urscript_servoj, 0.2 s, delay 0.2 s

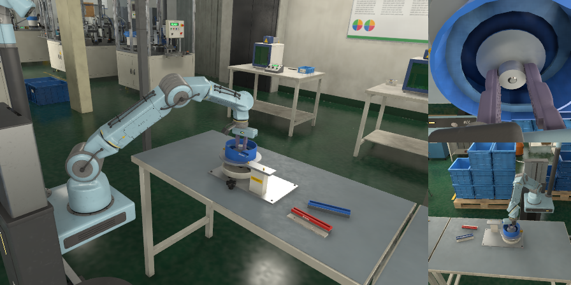R joints 35 48 27 68 -44 82 -42, 646 -226 145, 0 0 -100, 18 -98 0, 24. Torso joints 459. Base. Camera -348 -995 661, 68 63 -38, 69 -72 4
servoj([0.6037, 0.8325, 0.4714, 1.1828, -0.7764, 1.4319, -0.7259])
rq_move(169)
set_torso([0.459])
set_base([0.000, 0.000, 0.0000])

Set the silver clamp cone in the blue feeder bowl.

servoj([0.6043, 0.8468, 0.4684, 1.2031, -0.7697, 1.3908, -0.7033])
rq_move(254)
set_base([0.000, 0.000, 0.0001])
